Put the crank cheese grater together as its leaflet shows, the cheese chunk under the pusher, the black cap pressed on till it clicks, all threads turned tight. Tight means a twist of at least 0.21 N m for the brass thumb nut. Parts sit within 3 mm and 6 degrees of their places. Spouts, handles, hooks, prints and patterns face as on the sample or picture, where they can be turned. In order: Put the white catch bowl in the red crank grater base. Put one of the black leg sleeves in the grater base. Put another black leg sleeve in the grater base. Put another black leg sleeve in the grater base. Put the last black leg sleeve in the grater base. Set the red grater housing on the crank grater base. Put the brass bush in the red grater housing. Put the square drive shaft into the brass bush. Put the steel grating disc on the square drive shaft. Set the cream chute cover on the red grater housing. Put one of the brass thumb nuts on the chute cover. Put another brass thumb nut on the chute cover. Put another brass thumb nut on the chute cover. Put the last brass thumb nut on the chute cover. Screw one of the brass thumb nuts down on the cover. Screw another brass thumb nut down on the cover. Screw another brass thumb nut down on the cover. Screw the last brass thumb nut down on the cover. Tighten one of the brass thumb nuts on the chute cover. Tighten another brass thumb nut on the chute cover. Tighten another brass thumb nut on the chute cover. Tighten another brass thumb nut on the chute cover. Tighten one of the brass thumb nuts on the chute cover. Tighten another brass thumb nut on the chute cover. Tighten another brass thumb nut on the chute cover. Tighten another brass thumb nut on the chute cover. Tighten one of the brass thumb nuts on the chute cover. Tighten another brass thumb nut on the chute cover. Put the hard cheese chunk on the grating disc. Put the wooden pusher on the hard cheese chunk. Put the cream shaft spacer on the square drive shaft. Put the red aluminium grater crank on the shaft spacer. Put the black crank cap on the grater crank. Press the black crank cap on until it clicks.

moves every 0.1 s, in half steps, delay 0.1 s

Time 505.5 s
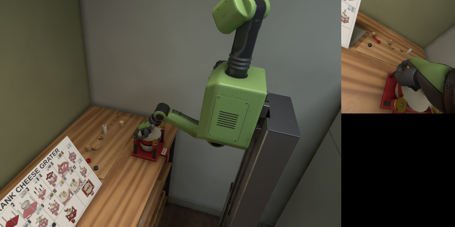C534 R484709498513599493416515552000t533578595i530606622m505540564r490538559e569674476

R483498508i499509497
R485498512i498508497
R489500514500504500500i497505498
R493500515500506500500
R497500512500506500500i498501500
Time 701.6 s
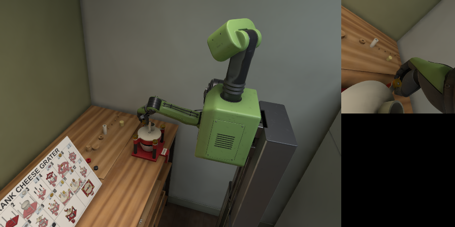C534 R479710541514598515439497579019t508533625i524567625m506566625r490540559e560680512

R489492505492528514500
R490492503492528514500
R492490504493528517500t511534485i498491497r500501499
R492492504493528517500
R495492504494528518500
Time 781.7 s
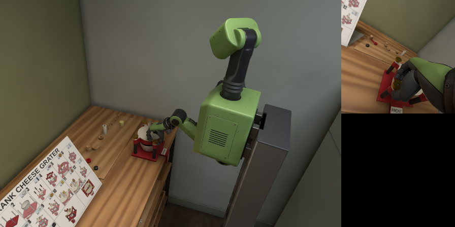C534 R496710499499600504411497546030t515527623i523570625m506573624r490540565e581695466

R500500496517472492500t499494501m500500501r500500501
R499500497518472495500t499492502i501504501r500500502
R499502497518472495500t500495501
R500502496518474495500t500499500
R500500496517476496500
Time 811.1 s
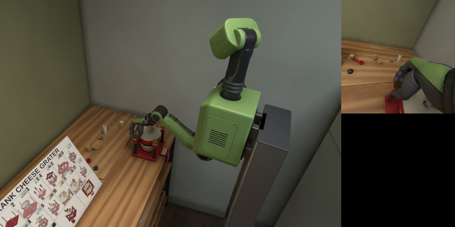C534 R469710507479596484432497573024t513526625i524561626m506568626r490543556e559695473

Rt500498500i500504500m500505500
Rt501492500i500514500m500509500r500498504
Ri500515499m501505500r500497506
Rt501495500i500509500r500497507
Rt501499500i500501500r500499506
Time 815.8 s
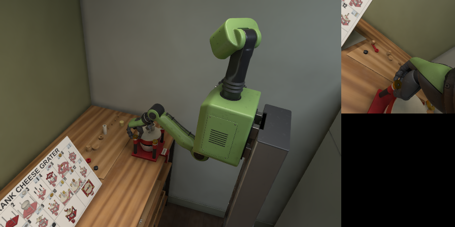C534 R469710506499600504408497539020t509528624i525562625m506564625r490542556e553694472

R500496504483528510500
R500496504483530510500t513531488
R502498505483530510500
R502498505484528512500
R504498506485528513500
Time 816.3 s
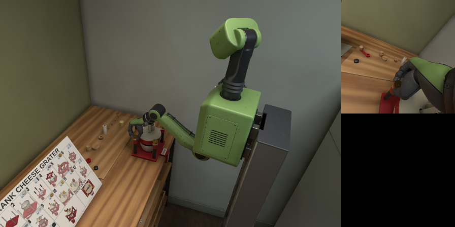C534 R469710506489599490422497562018t515529624i524560625m506565625r490543556e556694473

R506498507485528515500
R504500506488522512500i497489495m500484494
hold
hold
hold
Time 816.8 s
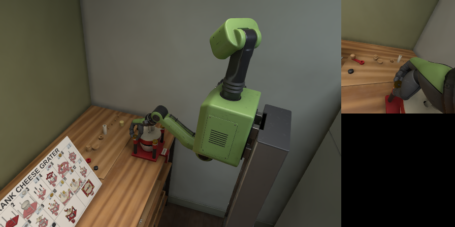C534 R469710506479596484431497573019t514529624i524560625m508566625r490543556e559695472

Rt504515496i499494498m499491497
Rt500501500i500500501m499500500
Rt500499500i500502500m500501500
R502500505t500498500i500503500m500503500
Rt500498499i500503499m500504500
Rt501494500i500510500m500508500r500499502
Rt501492500i500513500r500499505
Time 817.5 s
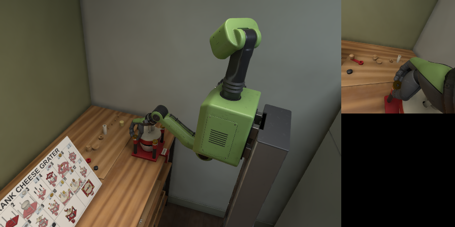C534 R469710507479596484432497573028t513525624i524564625m507570625r490543556e559695473

Rm499503500r500499505
Rt501498500i500504500r500499506
Rr500499505
Rr500499504
hold
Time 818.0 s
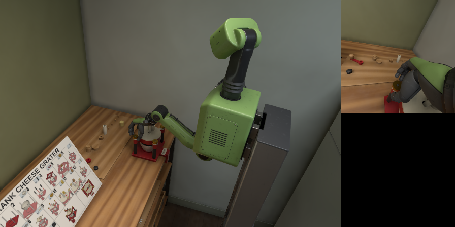C534 R469710507479596484432497573042t515519624i524575625m506575625r490541564e559695473

Rr500500501
Rr500500501
hold
R500500500502494496500t500502500m500499500
R499500497508484491500t501509499i499496500m500495499r500500498
R497500497515476487500t500503500i499499500m500498500r499500500
R496500498516474488500t501510499i499495500m500495499r500500498
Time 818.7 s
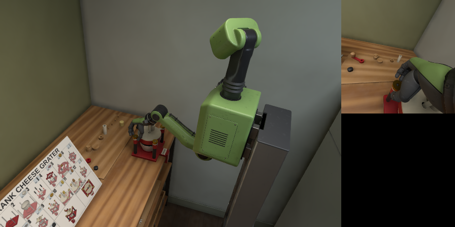C534 R469710507484598487426497567034t515523624i524573625m506572625r490540565e557694473

R497500497516472488500t500497500i501500500m500501500r500500501
R497498497516472488500i501500500
R497498497517472490500t499494501m500503501
R499502497517472492500
R500502496517472492500t500499500
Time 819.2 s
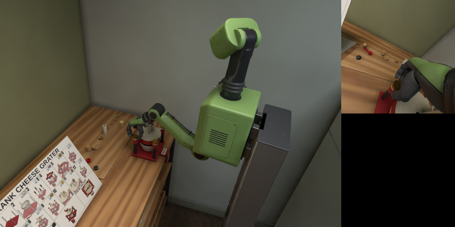C534 R469710507496600501411497546037t515521624i524573625m506573625r490540566e554694472

R500500496517472492500
R500500496518472495500
R500500496519474495500
R500500496519474495500
R500502496519474495500
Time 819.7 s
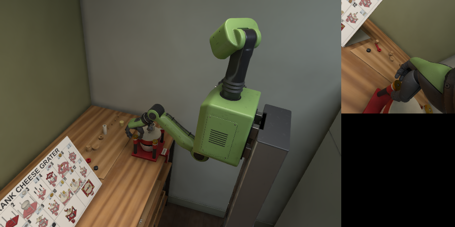C534 R469710507500599517402496521037t515521624i524573625m506573625r490540566e553694470

R502502496516480498500
R501500498509490500500
hold
hold
hold
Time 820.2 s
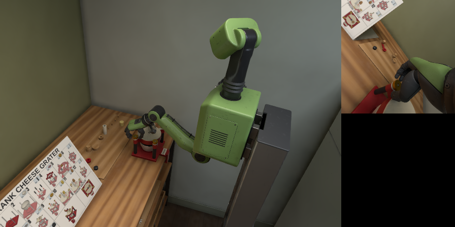C534 R469710506499597526400496509037t515521624i524573625m506573625r490540566e554694468

Rt500504500i500495500m500495500
R501500498
Rt500504500m500494499
Rt500503500i500495500m500494500
Rt500503500m500495500
R500500500498502499500t500503500i500495500m500501500
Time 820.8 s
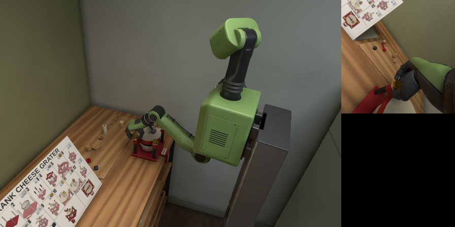C534 R469710506499597526400496509027t515525624i524567625m506567625r490540566e554694468

R500498500491512500500t500498500i500495500
R499498502484522502500t500505499i499497499m500495498
R498500504481526503500t502517495i498493497m500489496r500500497
R500500504481528505500t502519495i498492497m500489497
R500498504482528505500t502520494i498492497r500500497
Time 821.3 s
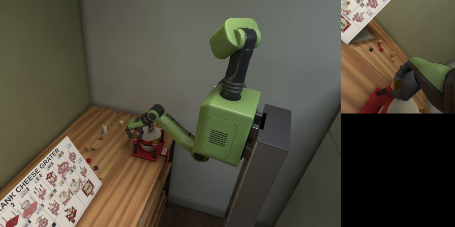C534 R469710506501599516403497522023t515526624i524563625m506565625r490540565e553694470

R500498504482528507500t503521494i499491497m499490496r500500497
R500498504482528507500t504523493i498490497m499488495
R500498504483528508500t505526491i498489496m499486494r500500497
R502498505483528508500t504528490i498488496m499485494r500501497
R504498506483528510500
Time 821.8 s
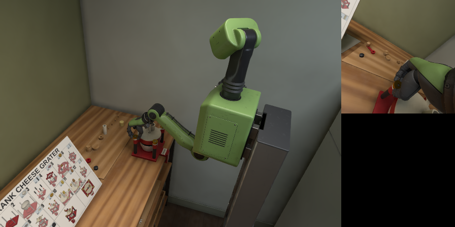C534 R469710506495600498413497549020t514528624i523561624m507564625r490541560e554694472

R504498506484528512500t505528490r500501497
R504500506484528512500i498491496m499484493r500501498
R505500504485526513500
R507500505485524513500
R505500504490516509500t509528489i498492497r500501499
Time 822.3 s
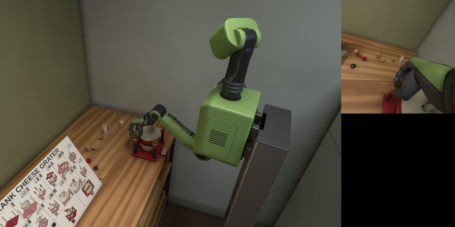C534 R469710506482597486428497569019t511529624i523560624m508565625r490542557e558695473

R505500504497508503500
hold
Rt511527490m498482492
Rt508521494i499493498m498486495
Rt503507498i500498499m499495498
Rt499499500i500501500m500501500
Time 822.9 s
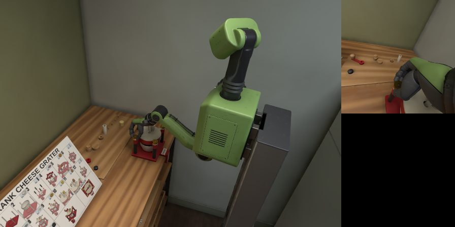C534 R469710506479596484432497573020t511528624i524560624m508566625r490543556e559695473

Rt499498500i500502500m500502500
Rt500497500i499503500m500503500
Rt500497500i499504500m500504500
Rt502492500i500511500m500507500r500498504
Rt503494501i500512501m499505500r500499505
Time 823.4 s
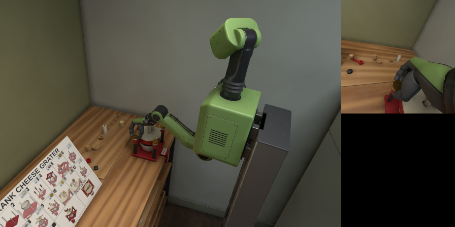C534 R469710507479596484432497573029t511524624i523566625m508571625r490543556e559695473

Ri500508501r500499505
Rt502499500i500502500r500499506
Ri500499500r500499505
Rt501500500r500499504
hold
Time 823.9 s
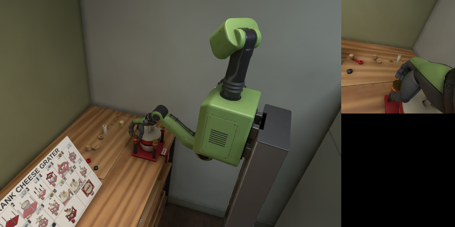C534 R469710507479596484432497573041t515519624i523575625m507575625r490540565e559695473

hold
R498500499507488494500t501503500i500499500m500498500
R496500498514478489500t501508499i500496499m499496499r500500499
R496500498515474487500t500503500i500498500m500498500r500500501
R497500497516474488500t500499500
R497498497516472488500m500501500r500500501
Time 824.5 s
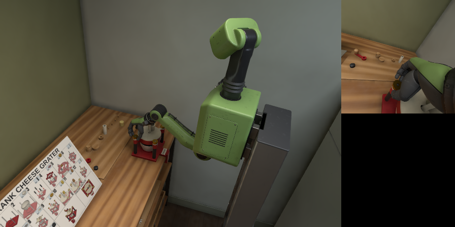C534 R469710507489599490421497562033t515524624i523572625m506572625r490540566e556694473

R497498497516472489500
R499500497517472490500
R500502496517472492500
R500500496517472492500
R500500496518472493500
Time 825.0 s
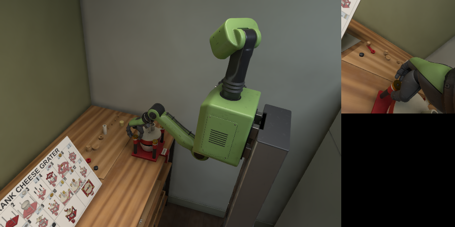C534 R469710507499600505408497539037t515521624i524572625m506573625r490540567e553694472

R500500496518472495500
R500502496519474495500
R500502496519474497500
R502500496519474497500
R502500496512484499500
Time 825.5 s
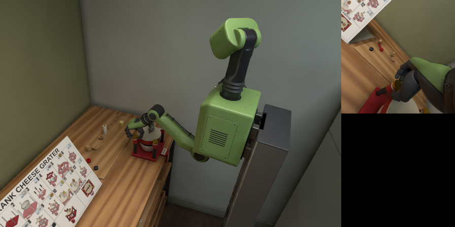C534 R469710506500598522401497514037t515521624i524572625m506573625r490540567e554694469

R500500500504494500500
hold
hold
Rt500504500i500496500m500496500
R501500498t500505500i500495500
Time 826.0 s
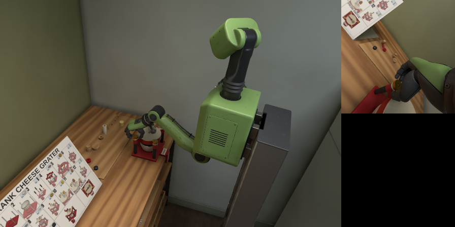C534 R469710506499597526400497509035t515522624i523572625m506572625r490540567e554694468

Ri500495500m500496500
Rt500504500i500495500m500496500
Rt500503500i500495500m500496500
Rt500501500i500494500m500495500
Rt500505499i500497499m500498499r500500499
R500500500t501517495i499492497m500493497r500500497
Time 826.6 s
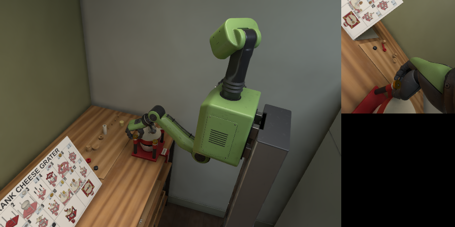C534 R469710506499597526400497509024t515526624i524564626m506566626r490540566e554694468

Rt503528490i498487495m499488495
Rt503530488i498486495m499487494r500500497
Rt504530489i498485495m500486494r500500497
Ri497485495r500500497
Rr500500497
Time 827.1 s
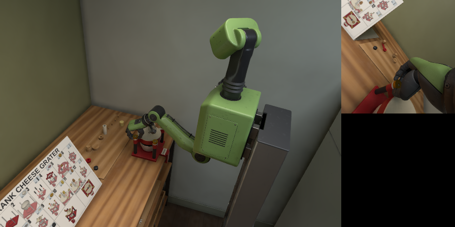C534 R469710506499597526400497509021t515529624i525563625m506565625r490540562e554694468

Rr500500497
R500498500498502499500
R499498502491512500500r500501497
R498498504483522504500
R498498504481526505500
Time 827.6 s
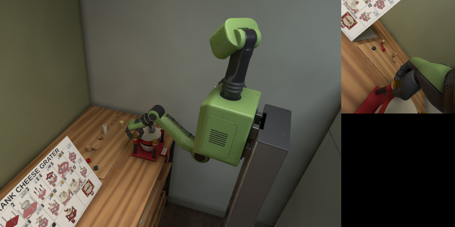C534 R469710506500598521401497515021t514528624i524563625m507565625r490541557e554694469

R498498504481528505500t506530488r500501499
R500498504482528505500
R500498504482528507500t509530488r500502499
R500496504482528507500
R500496504483528508500t512530488
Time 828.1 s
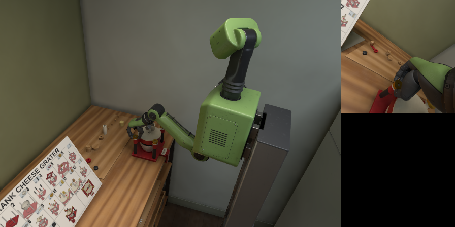C534 R469710506498600502409497542021t510528624i524562625m507566625r490543556e554694472

R500498504483528508500
R502498505483528510500t512531488
R503498508484528511500t505528489i498489496m498485494
R505498509484528512500
R506498507483528514500
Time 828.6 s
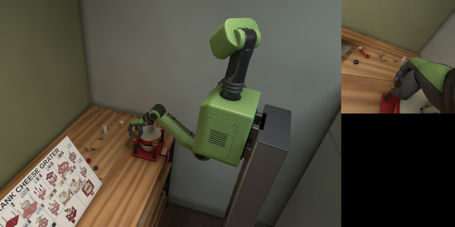C534 R469710506487599489423497564018t516530624i523560625m507566625r490543555e556694473

R506498507485526513500
R506500507492516509500
hold
hold
Rt507522493i499493497m499487495
